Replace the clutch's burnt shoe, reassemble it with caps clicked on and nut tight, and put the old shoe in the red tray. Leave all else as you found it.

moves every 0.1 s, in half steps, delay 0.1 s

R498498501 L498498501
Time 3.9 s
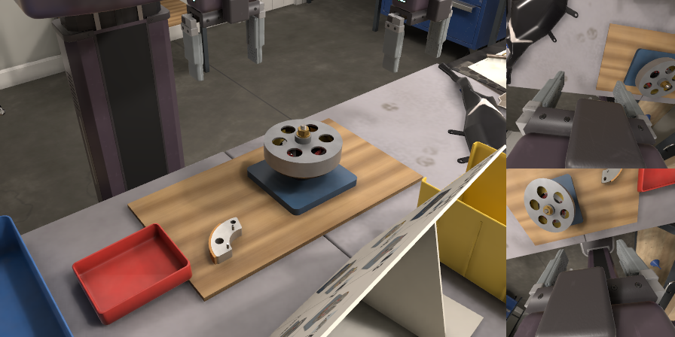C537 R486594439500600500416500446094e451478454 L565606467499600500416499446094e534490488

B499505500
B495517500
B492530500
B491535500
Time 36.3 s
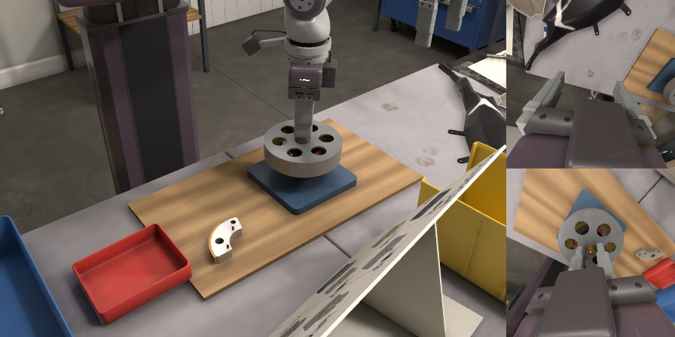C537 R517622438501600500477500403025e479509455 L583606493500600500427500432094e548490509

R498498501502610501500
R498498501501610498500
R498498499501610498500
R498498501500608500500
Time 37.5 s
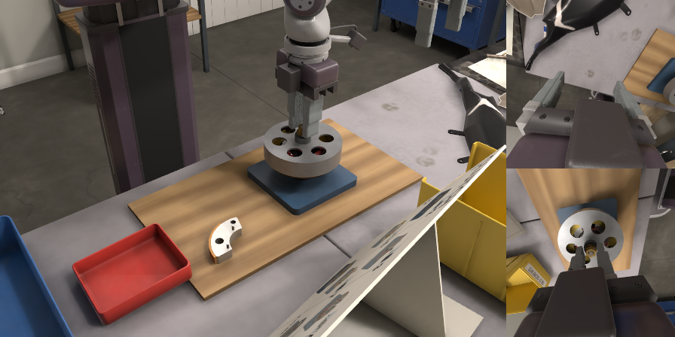C537 R517621438501600499446501584025e479509455 L583606493500600500427500432094e548490509

hold
R498498501500502500500
R498498501500496500500
R498498501500476500500
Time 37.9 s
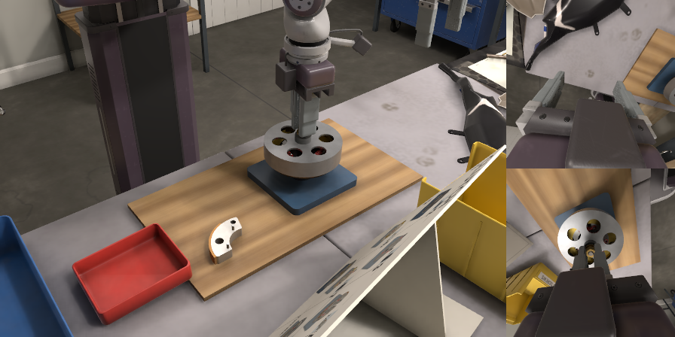C537 R517621438501600500460501592016e478509455 L583606493500600500427500432094e548490509

R498498501500452500500
R498498499500424500500
R498498499500402500500
R498498499500390500500
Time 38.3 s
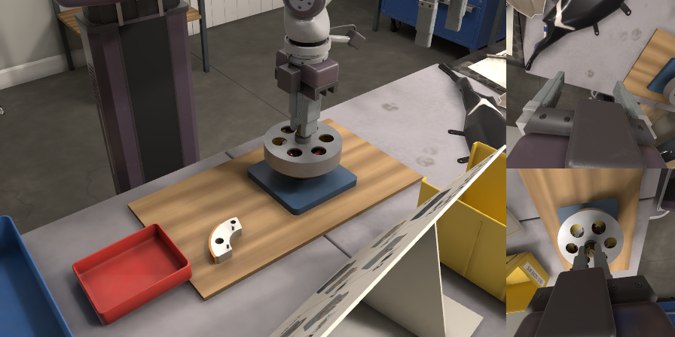C537 R517621438501600500432501574016e478509455 L583606493500600500427500432094e548490509

R498498499498388499500
R498498499498388499500
R498498499500388500500
R498498499500390500500
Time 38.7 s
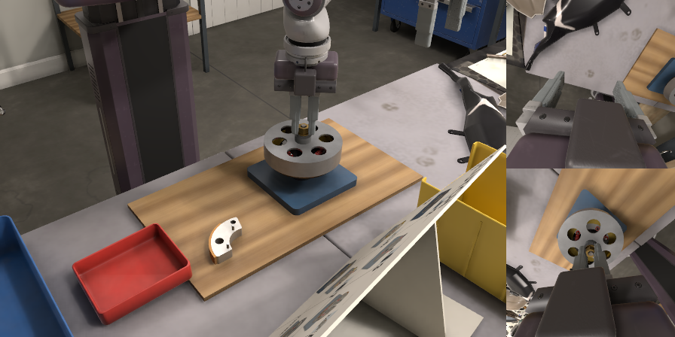C537 R517621438501600500400501501016e478509455 L583606493500600500427500432094e548490509

R498498499498390499500
R498498499498388499500
R498498499498388499500
R498498499498388499500
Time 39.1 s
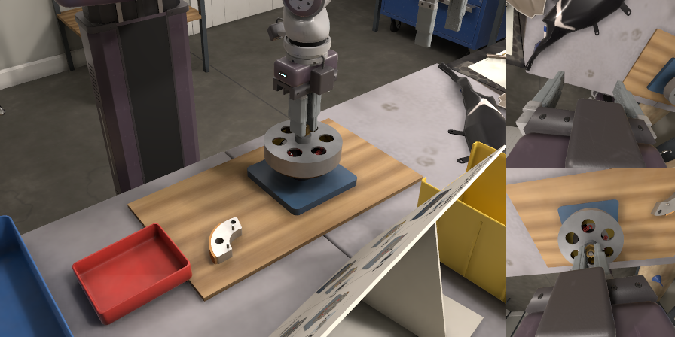C537 R517621438501600500431501428016e478509455 L583606493500600500427500432094e548490509

R498498499498388499500
R498498499498388499500
R498498499498388499500
R498498499498388499500
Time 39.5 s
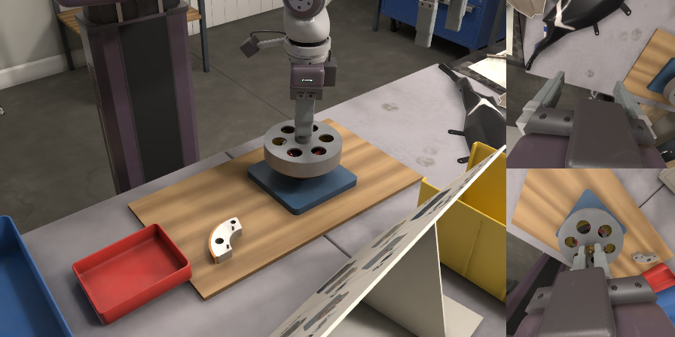C537 R517621438501600500506500400016e478509455 L583606493500600500427500432094e548490509

R498498499498388499500
R498498501498388499500
R498498501498388499500
R498498501498388499500
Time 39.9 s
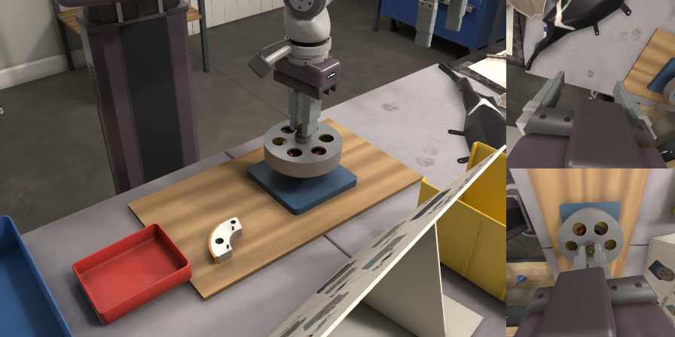C537 R517621438501600500577500437016e478509455 L583606493500600500427500432094e548490509

R498498501498388499500
R498498501499388498500
R498498501500392500500
R498494501500412500500
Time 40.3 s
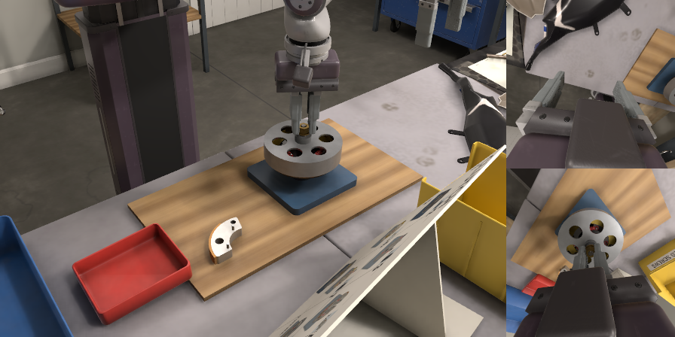C537 R517621438501600500599499514016e478509455 L583606492500600500427500432094e548490509

R498492499500436500500
R498494499501466498500
hold
hold
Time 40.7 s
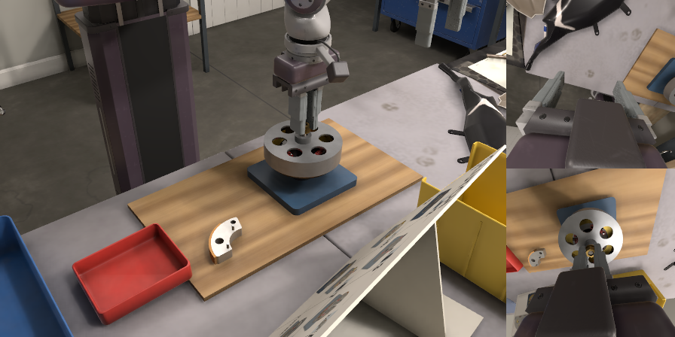C537 R517620438501600500581499559016e478508455 L583606493500600500427500432094e548490509

hold
R498486501
R496472501
R496462499500502500500
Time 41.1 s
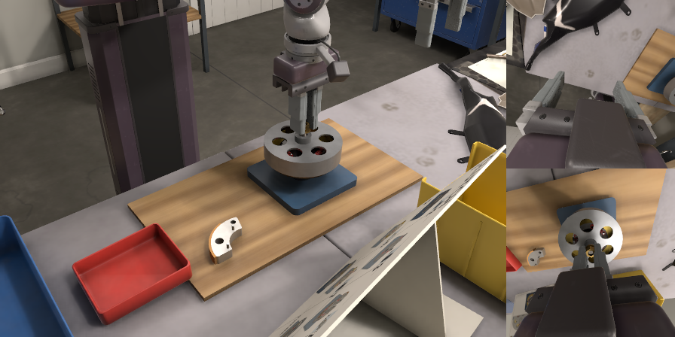C537 R517620438501600500581499559016e478507455 L583606492500600500427500432094e548490509

R494462492500508500500
R490476470499530502500
R482494445500554500500
R476520425500574500500
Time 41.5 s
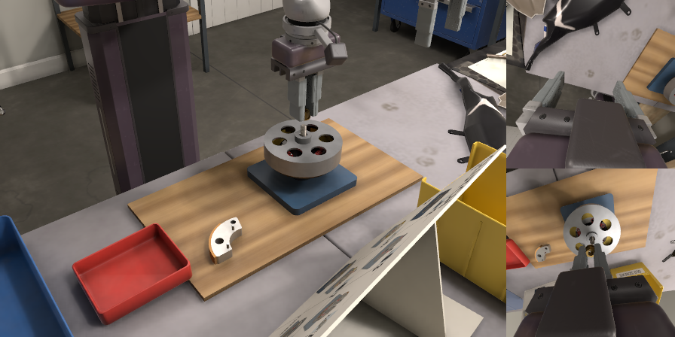C537 R516613435501600500586499551016e475503454 L583606493500600500427500432094e548490509

R473538411500586500500
R473560413500586500500
R476574425498576499500
R481588443498560499500
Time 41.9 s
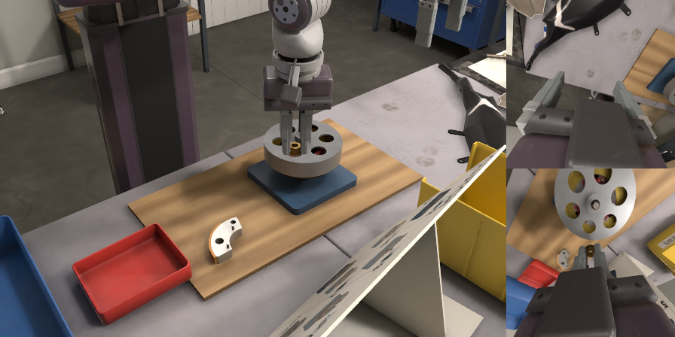C537 R512621418501600501600499495016e473511443 L583606492500600500427500432094e548490509

R485594458498544499500
R488586476496526499500
R493572488496512499500
R499548498
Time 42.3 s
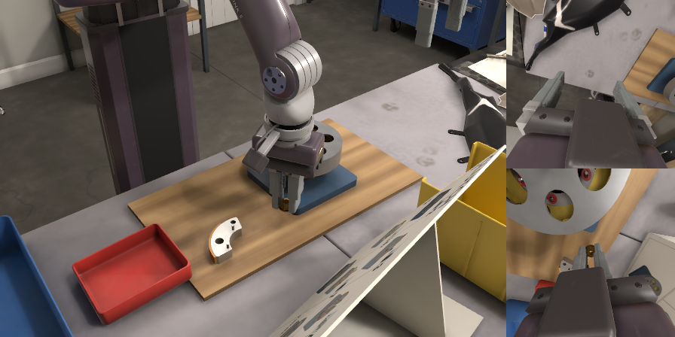C537 R509639408500600500592500462016e473529436 L583606492500600500427500432094e548490509

R498528501
R499512502
hold
hold
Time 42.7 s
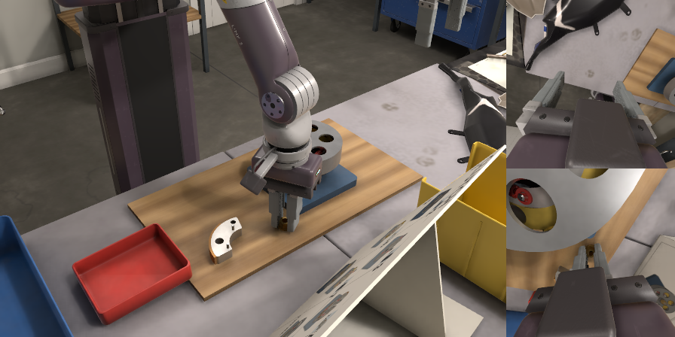C537 R509646407501600499592499460016e473536436 L583606493500600500427500432094e548490509

R498502501
R498502501500500500512
hold
hold
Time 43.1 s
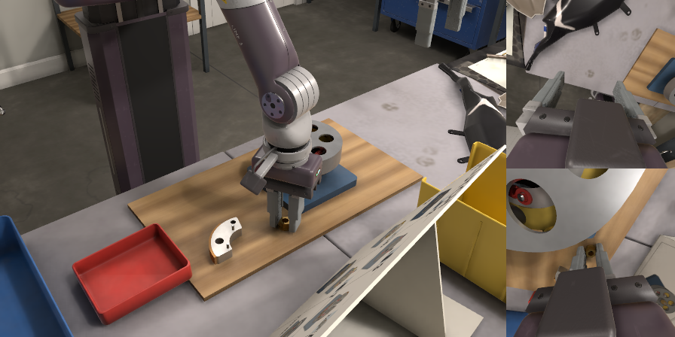C537 R509647407500600499592499460028e473536436 L583606493500600500427500432094e548490509

hold
R498494501
R498482501
R499464502501500498512
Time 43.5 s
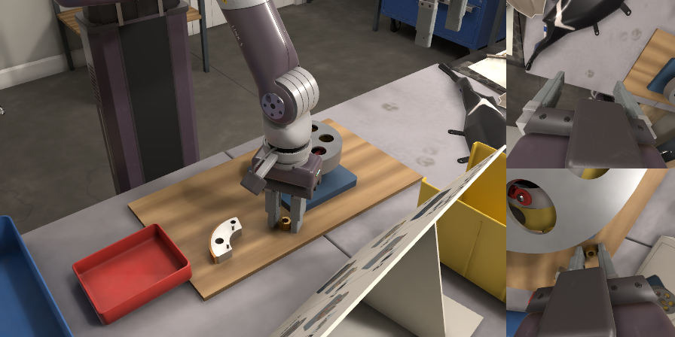C537 R509646407501600499592499460028e474536436 L583606493500600500427500432094e548490509

R500440508
R503420519
R510414538
R515420558
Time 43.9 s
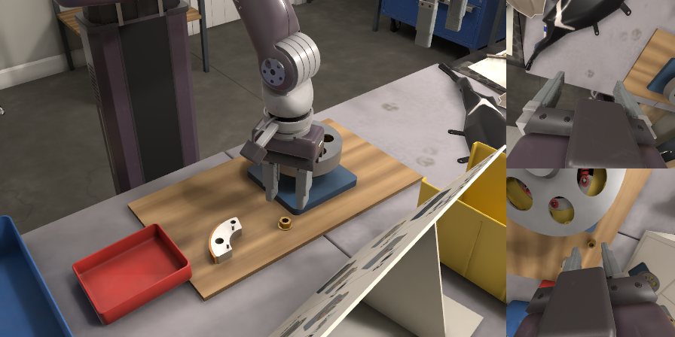C537 R509633410502600499592498460040e473525437 L583606492500600500427500432094e548490509

R519432574
R522446585501502502500
R522464590
R520480585502500501500
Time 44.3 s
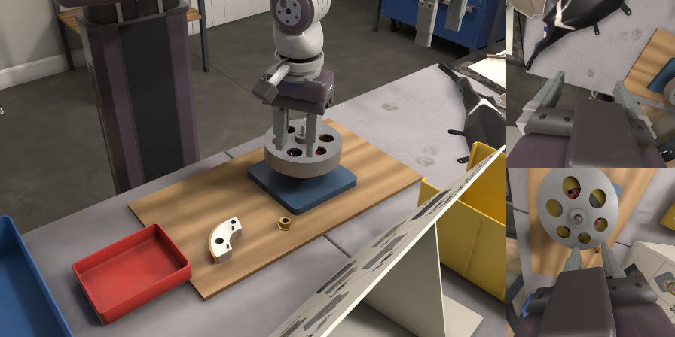C537 R514620426501600499591498459040e475510447 L583606493500600500427500432094e548490509

R514496562
R508506538
R503508519
hold
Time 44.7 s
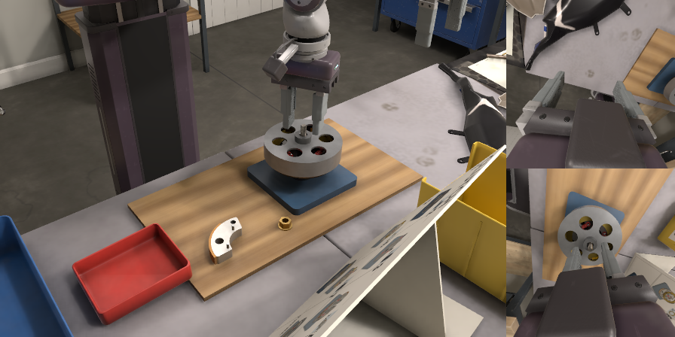C537 R517620437501600499591499459040e477507455 L583606493500600500427500432094e548490509

hold
hold
R498510501
R498520501
R498524499
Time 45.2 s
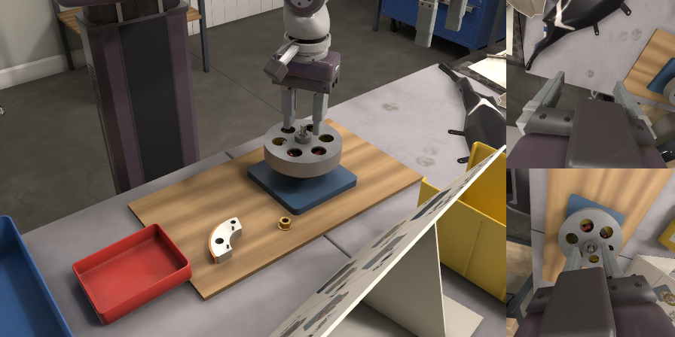C537 R517621438501600500591499459040e478508455 L583606493500600500427500432094e548490509

R496522499
R496514501
hold
R498498501
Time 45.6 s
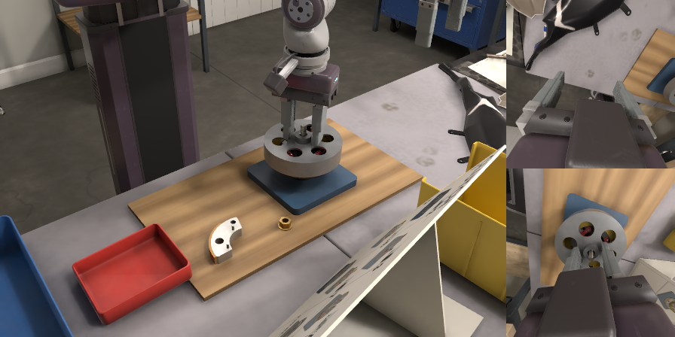C537 R517626438501600500591499459040e479512455 L583606492500600500427500432094e548490509

R498498501500500500460
R498498499
hold
hold
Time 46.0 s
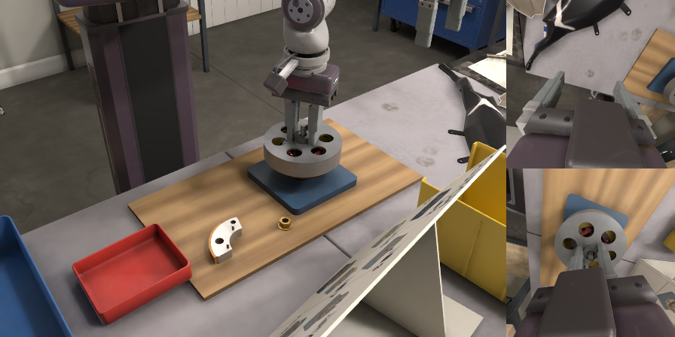C537 R517626438501600500591499459027e479512455 L583606493500600500427500432094e548490509

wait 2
R498486501
R498472501
R498456499
R498444499
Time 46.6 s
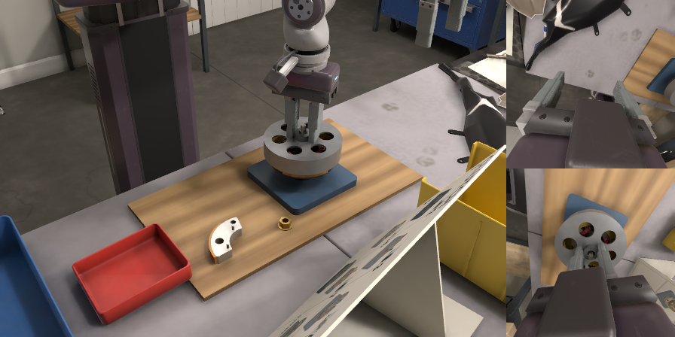C537 R517624438501600500591499459027e479511455 L584606492500600500427500432094e548490509

R498432501
R496426499500504500500
R485434496500518500500
R465448492500538500500
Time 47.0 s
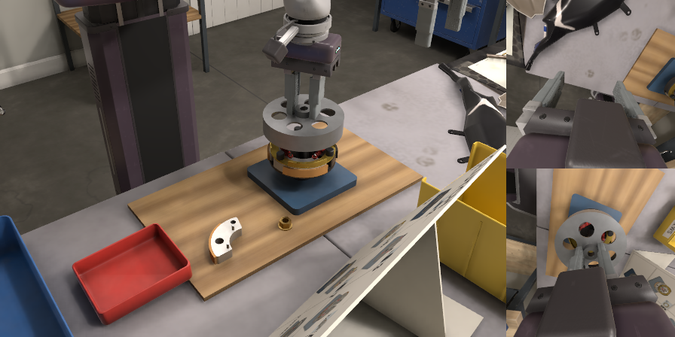C537 R517611438501600500591499458027e475501456 L583606493500600500427500432094e548490509

R440460485501566498500
R419470479500588500500
R407486478502600501500
R407504478502604501500
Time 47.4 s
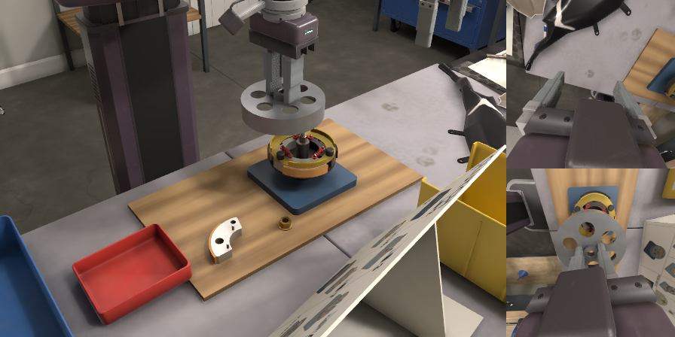C537 R506603435502600499564498423027e467491455 L583606492500600500427500432094e548490509

R408528478501602502500
R415548478501594502500
R428568484500578500500
R443584488500562500500
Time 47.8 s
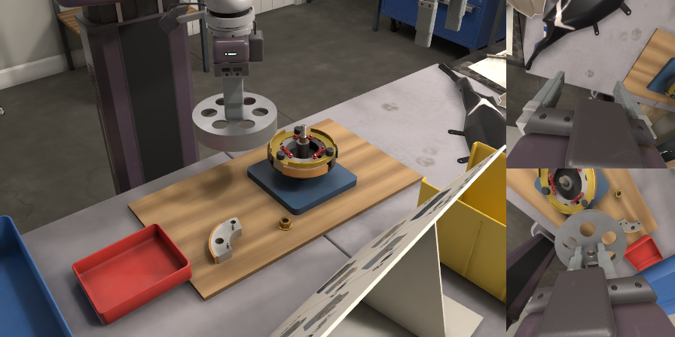C537 R487609429501600500495500400027e460491449 L583606493500600500427500432094e548490509

R459594492500542500500
R472594496500526500500
R484582499500514500500
R491564502500506500500
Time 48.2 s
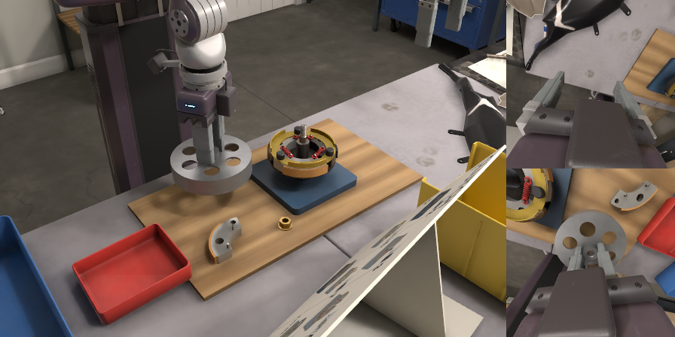C537 R478629427501600500462500408027e462505441 L583606492500600500427500432094e548490509

R498540501
R498522501
R498508501
hold
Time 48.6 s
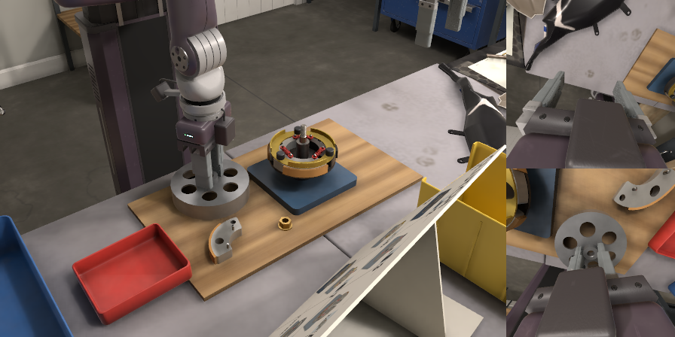C537 R478640427501600500459500409027e464515438 L583606492500600500427500432094e548490509

hold
R498500501500500500513
hold
hold
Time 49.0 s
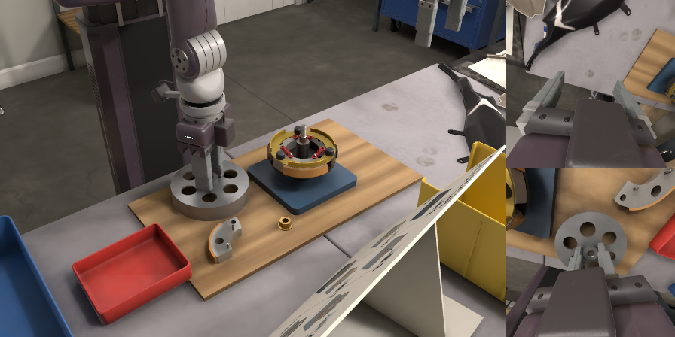C537 R478640427501600499459500409040e464515438 L583606493500600500427500432094e548490509

hold
R498492501
R498476501
R502456501
R513438499
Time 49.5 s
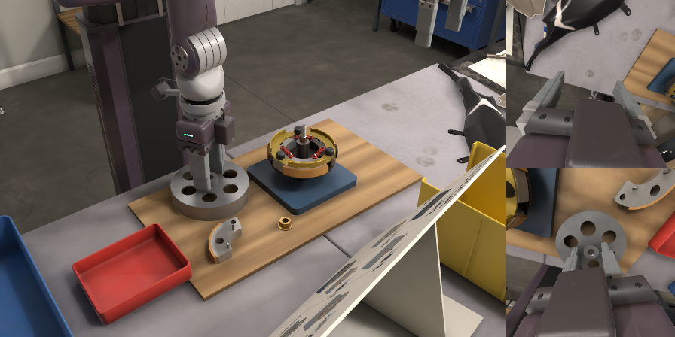C537 R477638427501600500459500409040e464513439 L583606492500600500427500432094e548490509

R532430503500500500481
R555430505
R575440507
R587452508
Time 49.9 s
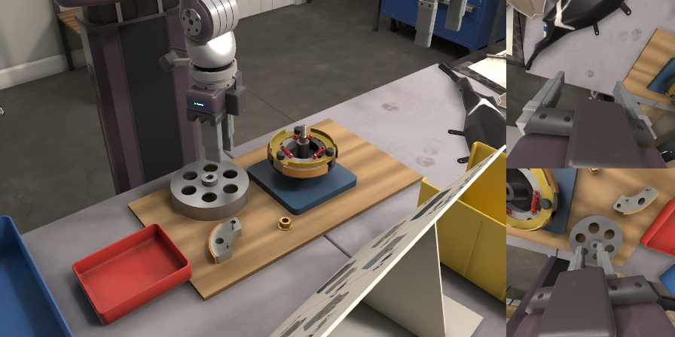C537 R484624428501600499459500409021e464502444 L583606493500600500427500432094e548490509

R595466508
R599478509
R599488509
R599498511
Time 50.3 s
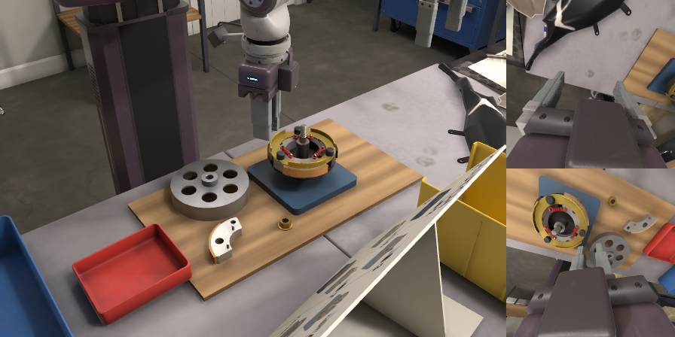C537 R504617430501600499459500409021e471502450 L583606493500600500427500432094e548490509

R593512510
R583526509
R562532507
R534534503
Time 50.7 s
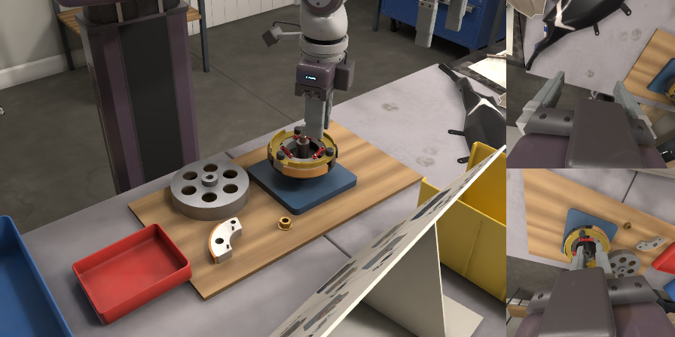C537 R524619432500600500459500409021e480512453 L583606493500600500427500432094e548490509

R514526502
R502512501
hold
hold
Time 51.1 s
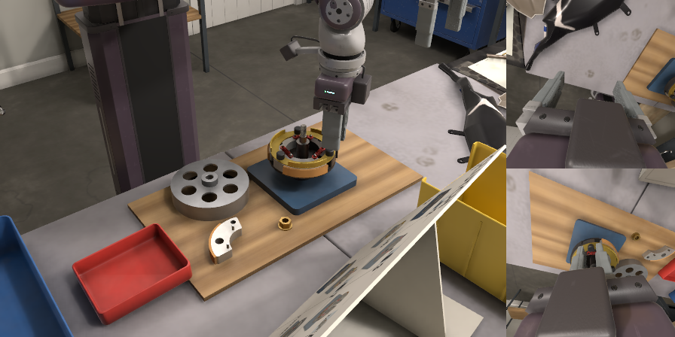C537 R529624432501600500459500409021e482519453 L583606492500600500427500432094e548489509

hold
R498510501
R498520501
R498524501
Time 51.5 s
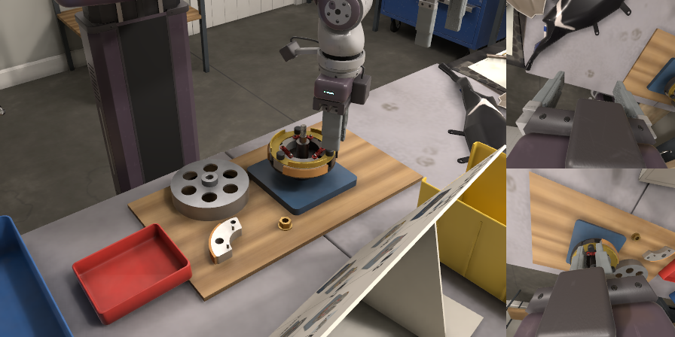C537 R529625432501600500459500409021e483520453 L583606493500600500427500432094e548490509

R498522499
R498512499
hold
R498498501
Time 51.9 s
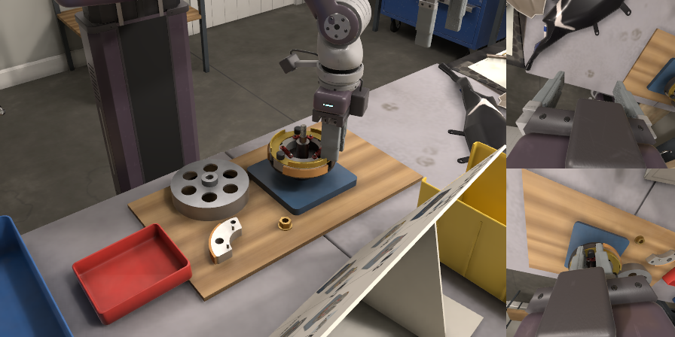C537 R529630432501600500459500409021e483524453 L583606492500600500427500432094e548490509

R498498501500500500479
R498498501
hold
hold
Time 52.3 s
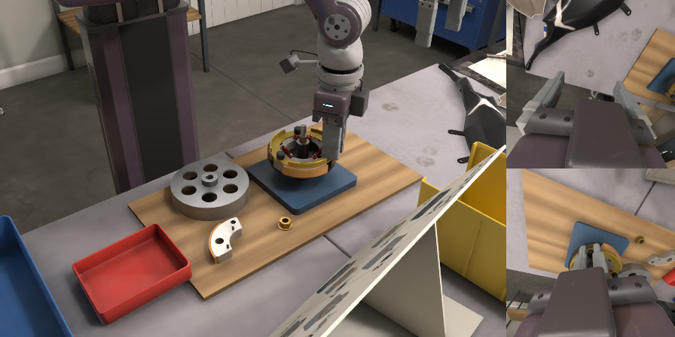C537 R529630432501600500459500409013e483524453 L583606493500600500427500432094e548490509

hold
hold
R498486501
R498472501
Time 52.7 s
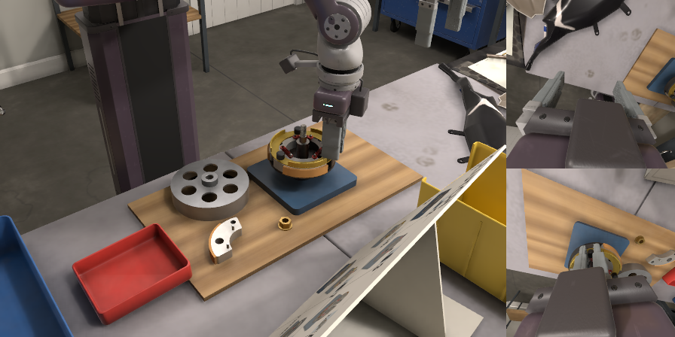C537 R529630432501600500459500409013e483524453 L583606493500600500427500432094e548490509

R492458498
R485454494
R464458481
R440472469
